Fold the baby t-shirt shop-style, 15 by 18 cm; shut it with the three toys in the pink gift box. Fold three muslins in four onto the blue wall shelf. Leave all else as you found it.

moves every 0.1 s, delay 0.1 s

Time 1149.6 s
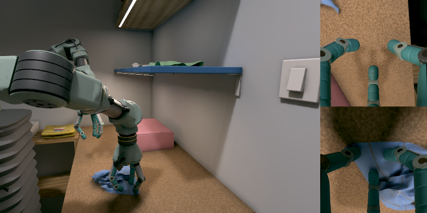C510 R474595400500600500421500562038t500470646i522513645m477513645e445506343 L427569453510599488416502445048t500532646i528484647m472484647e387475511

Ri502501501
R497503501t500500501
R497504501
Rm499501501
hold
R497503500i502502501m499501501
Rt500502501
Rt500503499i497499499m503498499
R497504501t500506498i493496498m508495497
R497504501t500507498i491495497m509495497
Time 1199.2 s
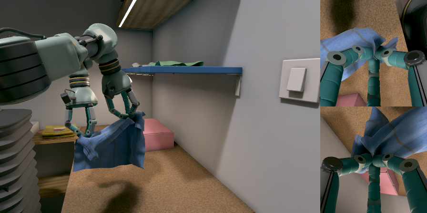C510 R474537408526593527416508554000t500490643i505504643m495504643e440501327 L441552400511598483410503457002t500510643i508496643m492496643e405478473

R500509502 L499509501
R500513503 L500514502
R500517505 L500518503
R500520506 L500520505
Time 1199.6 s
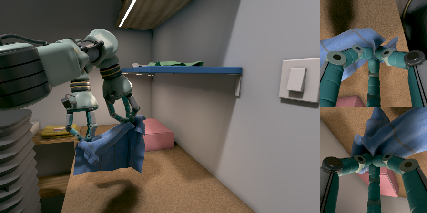C510 R474543409526593527416508554000t500490643i505504643m495504643e441505327 L441557401511598483410503457002t500510643i508496643m492496643e406482473

R499520508 L500520507
R499519510500500500500 L499519509
R498517513500500501500 L498518511
R497517515 L497517513
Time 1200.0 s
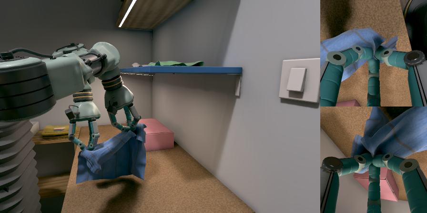C510 R474550412526593527416508554000t500490643i505504643m495504643e441508329 L442564403511598483410503457002t500510643i508496643m492496643e407485474

R497517516499500501500 L497516514
R497517516499500501500 L497516515
R497515517 L497515515
R496514518500500501500 L496515516
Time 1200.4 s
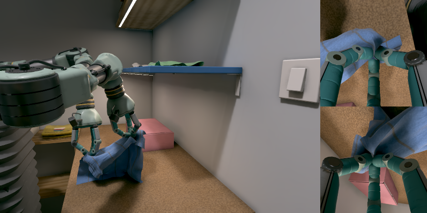C510 R474557418524593526416507554000t500490643i505504643m495504643e443512334 L441571408511598483410503457002t500510643i508496643m492496643e407489478

R496514518 L496515517
R496514518500500501500 L496514516
R496514518500500502500 L496513516
R497514518 L496512517
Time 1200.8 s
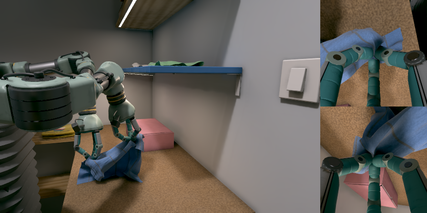C510 R473563424523594526416505554000t500490643i505504643m495504643e444516340 L440577414511598483410503457002t500510643i508496643m492496643e407493483

R496514519499499502500 L496512516
R496513519 L496511516
R496513519499500502500 L496511516
R496513518499500502500 L496510516
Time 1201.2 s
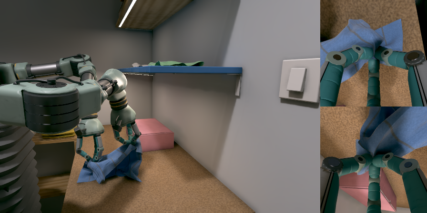C510 R472569431520595525415504553000t500490643i505504643m495504643e445519347 L439582420511598483410503457002t500510643i508496643m492496643e406495488

R496512519499500502500 L496510515
R496512519499500502500 L496509515
R496513519499500502500 L496509515
R496513518498500503500 L496508515
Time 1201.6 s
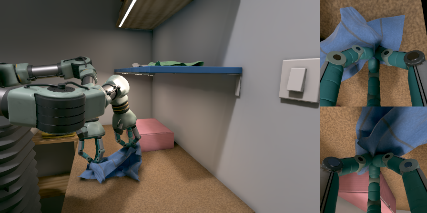C510 R471574438517596524415502553000t500490643i505504643m495504643e445522355 L439586426511598483410503457002t500510643i508496643m492496643e405498493

R496513519498500503500 L496508514
R496512519498500503500 L496507513
R495512519499499503500 L497507513
R496512518499499503500 L497506513
